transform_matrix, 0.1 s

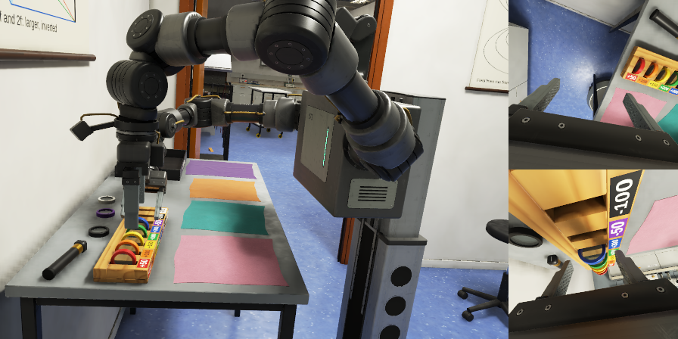R 578 -18 68, 7 71 -71, -100 8 -1, 73. L 560 327 212, 0 0 -100, 0 -100 0, 110. Base. Camera 499 1008 464, -19 -95 -25, -98 18 9
right matrix: -0.049 -0.997 0.067 0.578 -0.704 0.082 0.705 -0.018 -0.708 -0.013 -0.706 0.068; gripper: 0.073
left matrix: 1.000 0.000 -0.001 0.560 0.000 -1.000 0.000 0.327 -0.001 0.000 -1.000 0.212; gripper: 0.110
base: 0.000 0.000 0.000

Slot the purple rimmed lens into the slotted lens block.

right matrix: 0.034 -0.997 0.073 0.580 -0.711 0.027 0.703 -0.032 -0.702 -0.075 -0.708 0.098
left matrix: 1.000 0.000 0.000 0.560 0.000 -1.000 0.000 0.327 0.000 0.000 -1.000 0.212
